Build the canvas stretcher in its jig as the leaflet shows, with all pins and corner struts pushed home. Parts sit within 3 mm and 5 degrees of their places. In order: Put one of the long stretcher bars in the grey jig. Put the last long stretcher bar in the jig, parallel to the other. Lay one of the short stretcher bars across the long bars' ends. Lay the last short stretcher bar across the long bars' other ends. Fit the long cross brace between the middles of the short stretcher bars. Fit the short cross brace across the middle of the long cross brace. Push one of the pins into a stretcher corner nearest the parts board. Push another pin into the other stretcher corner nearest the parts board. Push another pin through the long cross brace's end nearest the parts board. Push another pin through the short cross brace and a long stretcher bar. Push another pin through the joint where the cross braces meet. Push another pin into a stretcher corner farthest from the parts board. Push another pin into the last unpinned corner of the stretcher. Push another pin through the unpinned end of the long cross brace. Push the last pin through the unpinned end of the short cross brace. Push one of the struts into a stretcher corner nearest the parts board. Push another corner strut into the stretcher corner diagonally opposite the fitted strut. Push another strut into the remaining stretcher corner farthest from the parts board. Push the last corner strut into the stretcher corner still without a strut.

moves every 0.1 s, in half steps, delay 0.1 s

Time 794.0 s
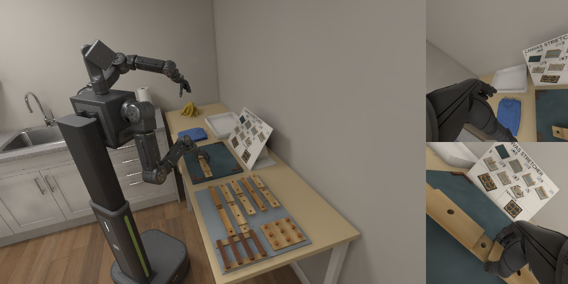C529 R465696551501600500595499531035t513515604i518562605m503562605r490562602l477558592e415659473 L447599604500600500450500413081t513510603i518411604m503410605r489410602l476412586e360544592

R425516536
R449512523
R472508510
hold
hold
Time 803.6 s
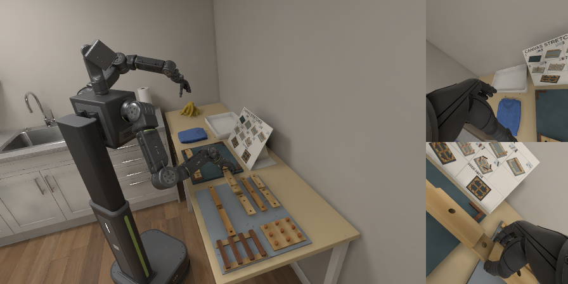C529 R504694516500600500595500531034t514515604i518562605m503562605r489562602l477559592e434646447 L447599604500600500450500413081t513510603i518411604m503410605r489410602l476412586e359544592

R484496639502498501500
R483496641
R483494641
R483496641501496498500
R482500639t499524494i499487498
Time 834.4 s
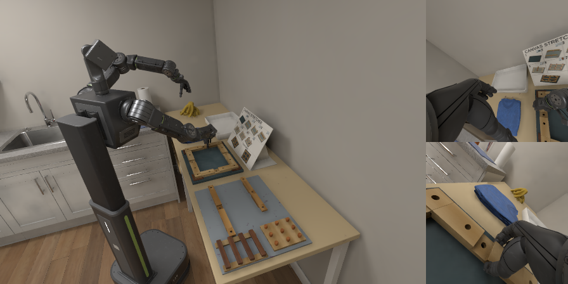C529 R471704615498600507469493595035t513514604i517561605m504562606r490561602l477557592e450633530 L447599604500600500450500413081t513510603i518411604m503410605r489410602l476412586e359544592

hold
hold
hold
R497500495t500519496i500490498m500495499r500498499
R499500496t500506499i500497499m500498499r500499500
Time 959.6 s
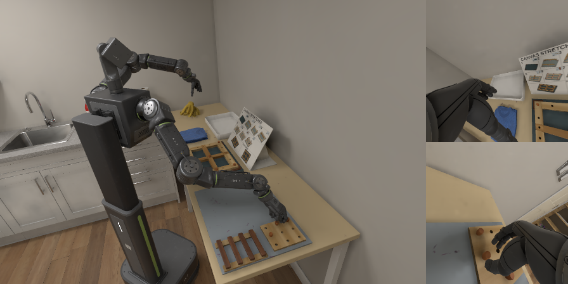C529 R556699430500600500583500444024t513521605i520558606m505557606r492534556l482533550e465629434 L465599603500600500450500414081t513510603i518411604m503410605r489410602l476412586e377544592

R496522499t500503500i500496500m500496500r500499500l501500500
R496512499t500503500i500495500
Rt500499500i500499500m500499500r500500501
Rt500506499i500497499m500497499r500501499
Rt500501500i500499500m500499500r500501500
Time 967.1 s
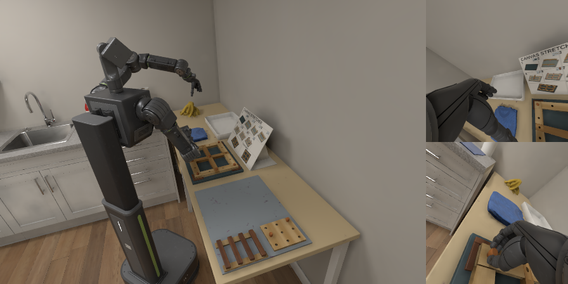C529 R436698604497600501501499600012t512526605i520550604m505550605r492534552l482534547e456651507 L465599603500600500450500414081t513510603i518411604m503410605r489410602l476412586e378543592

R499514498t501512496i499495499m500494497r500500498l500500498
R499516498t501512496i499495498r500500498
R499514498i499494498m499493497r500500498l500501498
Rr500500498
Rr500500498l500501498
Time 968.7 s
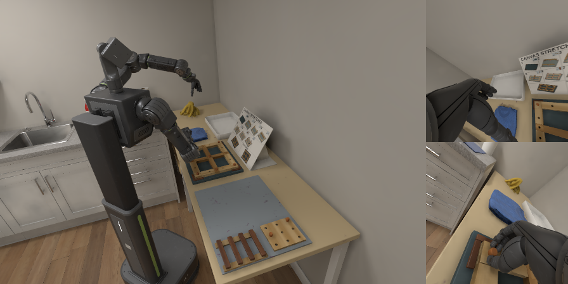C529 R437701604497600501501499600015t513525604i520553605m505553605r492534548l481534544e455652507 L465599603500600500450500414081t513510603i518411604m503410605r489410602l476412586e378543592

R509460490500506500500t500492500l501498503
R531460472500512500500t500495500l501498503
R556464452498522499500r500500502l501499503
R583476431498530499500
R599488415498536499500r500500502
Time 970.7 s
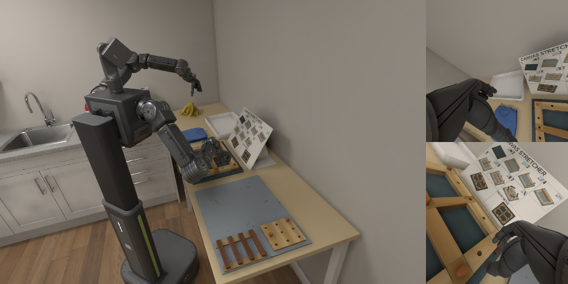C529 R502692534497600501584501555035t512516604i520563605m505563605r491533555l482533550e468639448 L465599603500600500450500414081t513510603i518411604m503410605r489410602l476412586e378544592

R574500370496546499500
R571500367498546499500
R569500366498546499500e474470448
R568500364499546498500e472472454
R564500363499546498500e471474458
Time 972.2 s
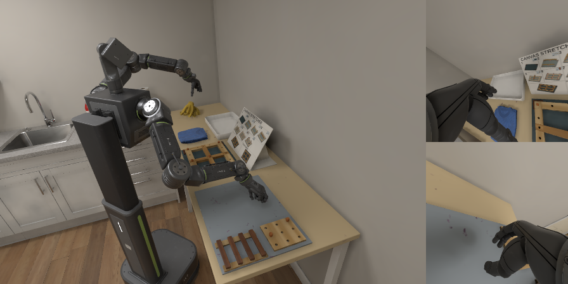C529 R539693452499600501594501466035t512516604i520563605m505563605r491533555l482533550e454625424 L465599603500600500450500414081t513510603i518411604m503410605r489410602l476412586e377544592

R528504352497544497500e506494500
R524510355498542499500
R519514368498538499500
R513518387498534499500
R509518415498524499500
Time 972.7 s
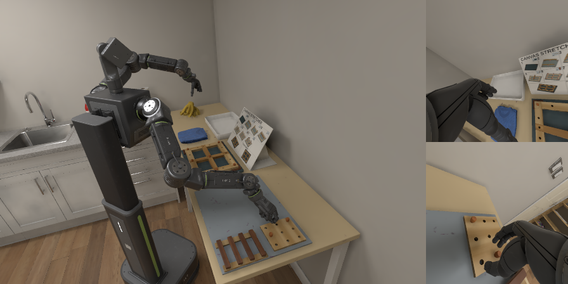C529 R545694425499600501581501441035t512516604i520563605m505563605r491533555l482533550e455623424 L465599603500600500450500414081t513510603i518411604m503410605r489410602l476412586e377544592

R503518442498516499500
R500512466498510499500
hold
hold
hold
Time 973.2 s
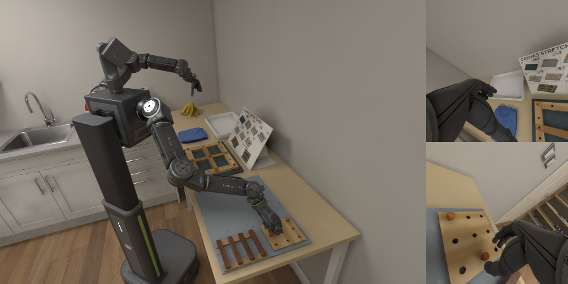C529 R546697415500600500574500433035t512516604i520563605m505563605r491533555l482533550e458624426 L465599603500600500450500414081t513510603i518411604m503410605r489410602l476412586e377544592

hold
R496516501t500502500i500498500m500498500
R496534501499500498500t500508500i500492500m500492500
R496542501t500512500i500489500m500489500
R498536501t500504500i500499500m500499500
R496524501i500499500m500499500
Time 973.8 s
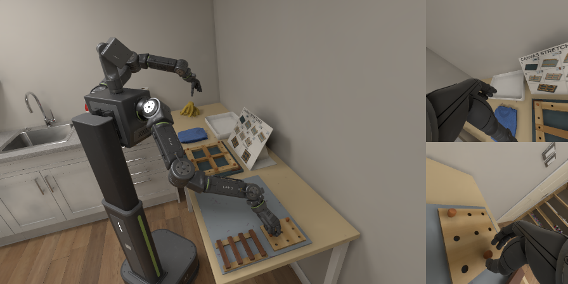C529 R546701415500600500574499433021t512522604i520556605m505556605r491533555l482533550e458627428 L465599603500600500450500414081t513510603i518411604m503410605r489410602l476412586e377544592

Rt500503500i500496500m500496500
R496504499t500503500i500495500m500495500
Rt500504500
Rt500504499i499498499m500498499
Rt500501500i500499500m500499500
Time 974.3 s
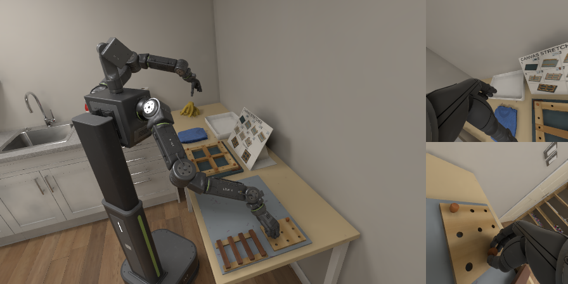C529 R546705415501600499574499433013t513526604i520552605m505552605r491533555l482533550e459628430 L465599603500600500450500414081t513510603i518411604m503410605r489410602l476412586e377543592

Rt500503499i500498499m500498499
Rt501507498i499496499m500496499r500501498l500500499
Rt501511497i499494499m500495498r500500497l501500498
Ri499495499
R498494499t501510497i499494498m500495498r500500498l501500498
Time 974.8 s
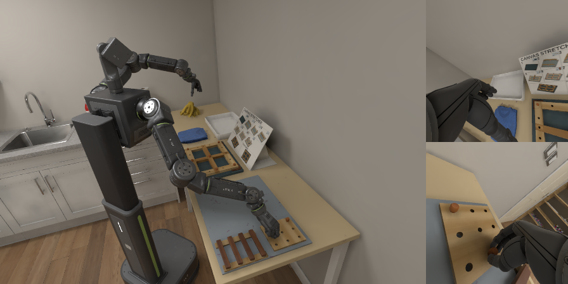C529 R546705415501600499574499433009t513528604i520551605m505550605r491534554l482533549e459628430 L465599603500600500450500414081t513510603i518411604m503410605r489410602l476412586e377544592

R498486499502500501500t501508498i499495499m500496499r500500498l501500498
R498474499t500505499i499497499m500497499r500500498l500500498
R495460503502498501500t500503499m500498499r500500498l500500498
R490448520500494500500t500503499i500498499m500499499r500501499l500501499e483474472
R479440544500486500500t500502500m500499500
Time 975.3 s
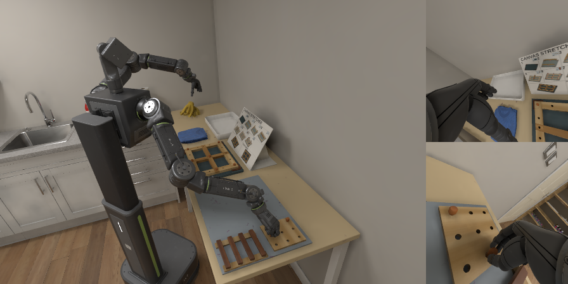C529 R546702415500600500574500433010t513528604i520550605m505550605r492533551l482533546e458627428 L465599603500600500450500414081t513510603i518411604m503410605r489410602l476412586e377543592

R467440576500478500500t500502500i500499500r500501501l500501501
R455448603500468500500m500499500e447500480
R446462624500462500500t500502499r500500502l500500502e447512490
R442476633500458500500t500501499m500500499
R440486639502458501500r500500502
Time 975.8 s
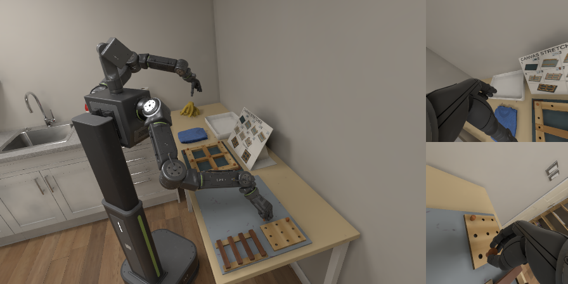C529 R540691430501600499584499446011t512527605i520551606m505551605r492534551l482534547e450624423 L465599603500600500450500413081t513510603i518411604m503410605r489410602l476412586e377544592

R439494641502458501500i500499500l501499501
R439498641502458501500t501503499m500499500
R441500641502456501500t501508498i499497498m500497499r500500499e496510505
R439500642501456502500t501511497i499495498m500495499r500500498l500500498e506510508
R439500642501456502500i499495498e515512513
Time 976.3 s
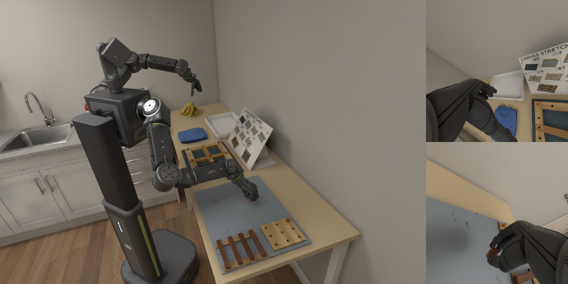C529 R528690458501600499596499472010t513528604i520550605m505551605r492534553l482533548e444627423 L465599603500600500450500413081t513510603i518411604m503410605r489410602l476412586e378544592

R439498642502456501500i499494498m500495498r500500498e520516518
R439498641502456501500t501508498r500500498l501501498e525520522
R441498643502456501500t500506498i499496499m500497498r500500498e531524528
R439498641502458501500t500505499i499497499m500498499r500500498l500500498e538526534
R441498641502458501500t500504499r500501499l500501499
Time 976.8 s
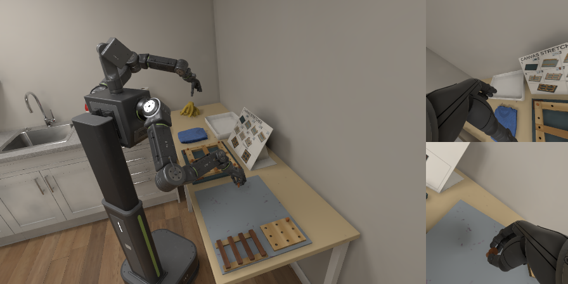C529 R517690486500600499600500501009t513528604i520550605m505550605r492534550l483534545e447631427 L465599603500600500450500414081t513510603i518411604m503410605r489410602l476412586e378544592

R439498641502458501500m500498500e553524545
R439498642502456501500t500504499i500498500m500499500l500500501e559526553
R439498641502456501500r500500501e556528563
R439498641502456501500t500502499e549536573
R441498641502456501500i499498499r500500502l500500501
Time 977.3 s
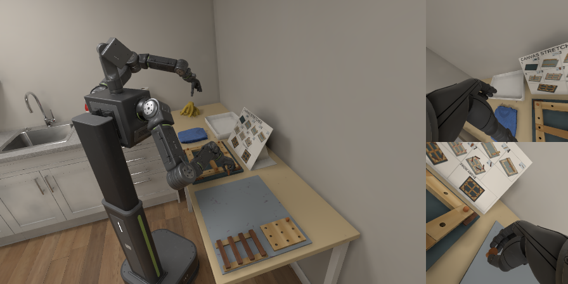C529 R505690514501600499595500530010t512528604i520551606m505551605r492535549l482534545e457636436 L465599603500600500450500414081t513510603i518411604m503410605r489410602l476412586e378544592

R441498641502456501500t500501500m500499500l500500502
R439498642502456501500i500499500r500500502
R439498641502456501500t501506499i500498499m500498499
R439496642502456501500r500500499
R441496641500456500500t501505499l500500499
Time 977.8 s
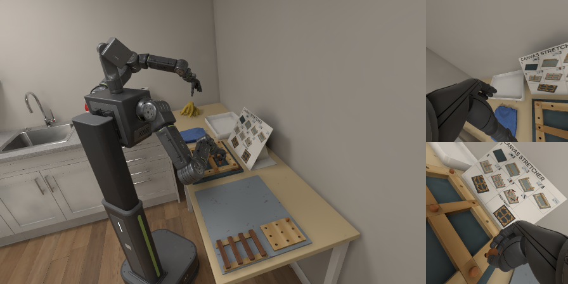C529 R494690543500600500583500556011t512527604i520550605m505551605r492535552l482534547e464645454 L465599603500600500450500414081t513510603i518411604m503410605r489410602l476412586e378544592

R441496643500456500500t500503500r500500499
R441496643502456501500t500502500r500500501l501500500
R439496642502456501500i500498500m500499500
R439496641502456501500t500502499i500499500r500500502l500499501
R439496641502456501500l500499501
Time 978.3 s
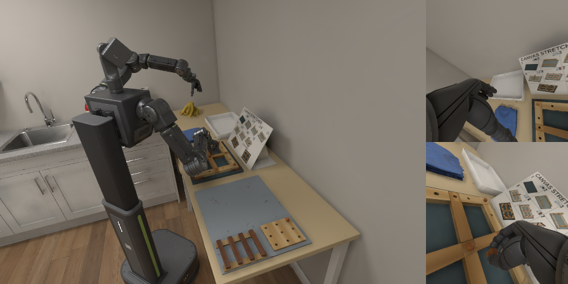C529 R482690571500600499562501578011t512527605i520550605m505550605r492535552l482534547e466651477 L465599603500600500450500413081t513510603i518411604m503410605r489410602l476412586e378543592

R439496641502458501500r500499501l500500501
R441498641502458501500r500499501l500500501
R444502632502460499500l500500501
R450508619502464499500t501501500
R460512592502470499500
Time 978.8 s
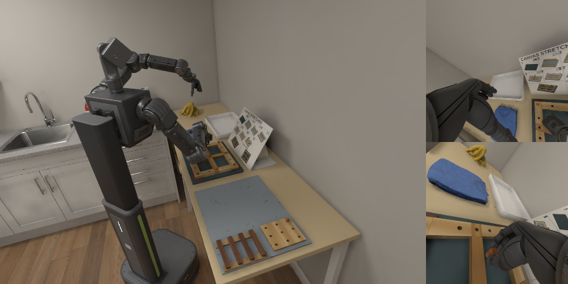C529 R471691599500600499537501593011t512527605i520550605m505551605r492534553l482533548e464649502 L465599603500600500450500413081t513510603i518411604m503410605r489410602l476412586e378543592

R472514567502480499500r500500501
R482510539502488499500
R490506520502494501500
Rl500500501
hold
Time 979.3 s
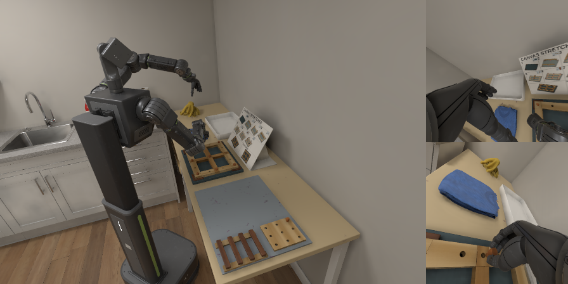C529 R465693612500600500524500597011t513526605i520550605m505550605r492534554l482533548e462646514 L465599603500600500450500414081t513510603i518411604m503410605r489410602l476412586e378543592

Rt500502500
hold
hold
R497506497504500499500
R497512497509500498500
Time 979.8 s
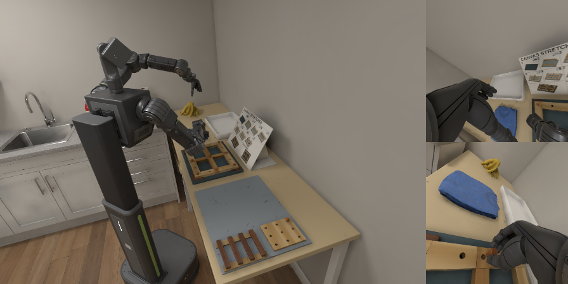C529 R465693613500600500523500597011t513526605i520550605m505550605r492534554l482533549e462646515 L465599603500600500450500414081t513510603i518411604m503410605r489410602l476412586e378543592

R497516497509500498500t499502499
R499514498
R498512499
R498512499
R498510499
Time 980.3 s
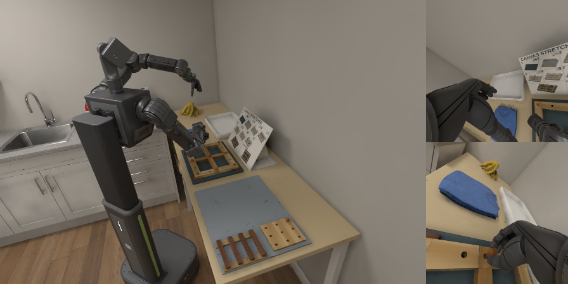C529 R465696613500600504523496597011t512526605i520550605m505550605r492534554l482533549e461647513 L465599603500600500450500414081t513510603i518411604m503410605r489410602l476412586e378543592

R498508499
hold
hold
R499500498
hold
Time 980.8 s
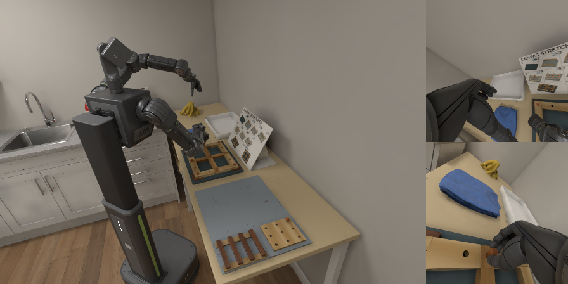C529 R465698613500600504523496597011t512526605i520550605m505550605r492534554l482533549e461647513 L465599603500600500450500414081t513510603i518411604m503410605r489410602l476412586e378543592

hold
hold
R498504499t501504499
R496510499t502509498i499497500m500497499r500500499l501500499
R496516499t502510497i499496499m500496498r500500497l501500498
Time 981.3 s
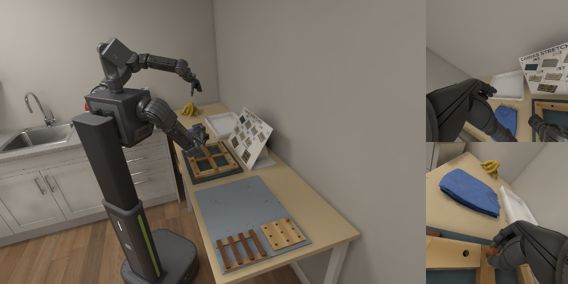C529 R465698613500600504523496597011t512527605i520550605m505550605r492534554l482533549e460647513 L465599603500600500450500414081t513510603i518411604m503410605r489410602l476412586e378543592

R499516498
Ri499494498m500495498l500500498
R499506498r500500498l500500498
Rr500500498
R498500499t500509497r500500498l500500498
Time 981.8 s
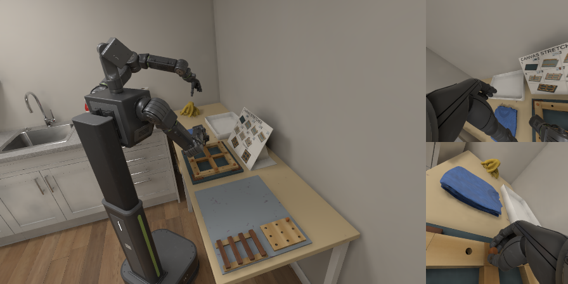C529 R465701613500600504523496597009t513528604i520550605m505550605r492534551l482533547e460648513 L465599603500600500450500414081t513510603i518411604m503410605r489410602l476412586e378543592

Rt500510497m500495498r499500498
Rt500511497i498494498m500494498l500501498
Rt500506499i499497499m500497499l500500499
R501500498t501500500i501500500m499500500r501500501l500500501
Rt500499500i500501500m500501500r501500501
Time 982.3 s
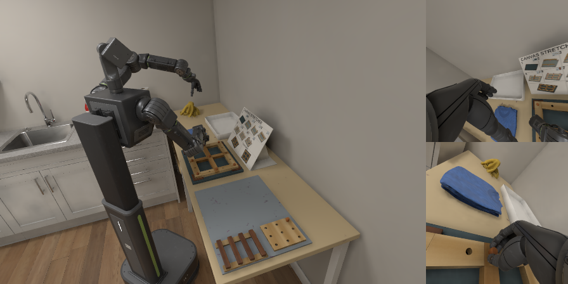C529 R465701613500600504523496597009t513528604i520550605m505550605r491533549l482534544e460648514 L465599603500600500450500414081t513510603i518411604m503410605r489410602l476412586e378543592

R503500497t500498500i500502500m500502500
R501496498t500497500i500502500m500502500
R501488498t500497500i500503500m500503500
R499476496t499490500i500509500m500509500r500500502l500500501
R502464492500502500500t499490500i499510500m500510500r499500503l501499502e516494494
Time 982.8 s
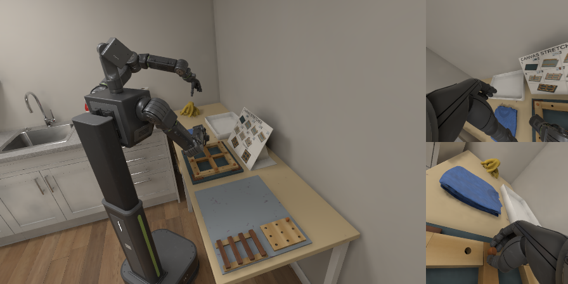C529 R466701613500600504523496597015t513526604i521553606m505553606r492533550l482533545e460648513 L465599603500600500450500414081t513510603i518411604m503410605r489410602l476412586e378543592

R511460476500506500500l501499502
R524460453499514502500l500499502
R542470423499522502500r500500502
R555480400499530502500l500500502
R566490384499536502500r500500502
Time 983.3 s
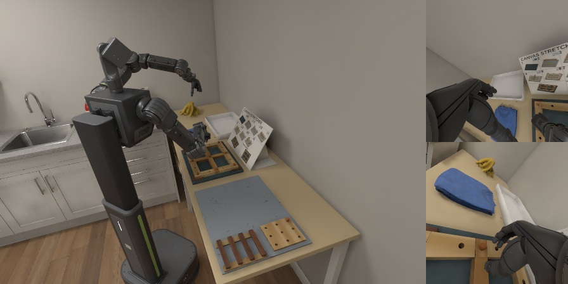C529 R469694607500600504529496596034t512516604i520563606m505563606r492533553l482532548e464648507 L465599603500600500450500414081t513510603i518411604m503410605r489410602l476412586e378543592

R571496375499538502500
R571498373498538499500
R571500373498538499500
R571500373498538499500
R572500371498538501500r500500501
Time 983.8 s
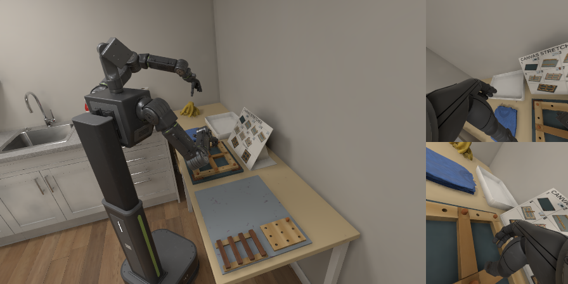C529 R483692583500600504552496585035t512516604i520563606m505563606r492533555l482532550e467650485 L465599603500600500450500414081t513510603i518411604m503410605r489410602l476412586e378543592

R572498371498538501500
R572498371498540501500e510474405
R571500373498540499500
R573500374498540499500
R573500374498538499500
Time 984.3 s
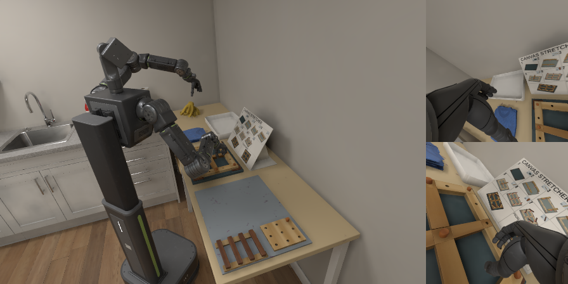C529 R498692557500600503573498568035t512516604i520563606m505563606r492533556l482532550e469646464 L465599603500600500450500414081t513510603i518411604m503410605r489410602l476412586e378543592

R572498371498538499500
R572498371498538499500
R572498371498538499500
R571498373498538499500
R572498371498540501500
